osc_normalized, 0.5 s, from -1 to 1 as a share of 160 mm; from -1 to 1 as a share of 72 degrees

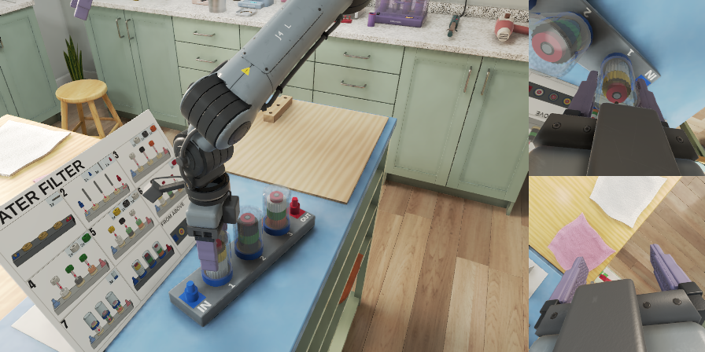R 429 -382 353, 46 -14 -88, -29 -96 0, 94. L 546 316 97, 0 0 -100, 78 63 0, 55. Base. Camera 839 780 638, -54 -61 -58, -74 67 -1

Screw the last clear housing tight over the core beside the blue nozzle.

[0.000, 0.000, 0.000, 0.000, 0.000, 0.000, -1.00, -0.002, -0.003, -0.003, -0.001, 0.003, -0.496, 0.04, 0.000, 0.000, 0.000]
